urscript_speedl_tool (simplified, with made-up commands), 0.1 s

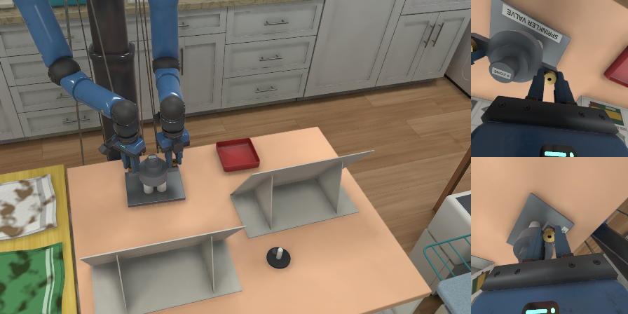R -259 1062 1032, 0 100 0, -86 0 52, 23. L -125 1061 1066, 0 100 0, 88 0 47, 23. Base. Camera 2040, 5 69 72, 100 -8 0

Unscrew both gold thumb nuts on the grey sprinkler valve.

right: speedl(in_tool([0.000, 0.000, 0.000, 0.00, 0.00, -1.27]), a=5)
right: rq_move(160)
left: speedl(in_tool([0.000, 0.000, 0.000, 0.00, 0.00, -1.21]), a=5)
left: rq_move(159)
set_base([0.000, 0.000, 0.00])
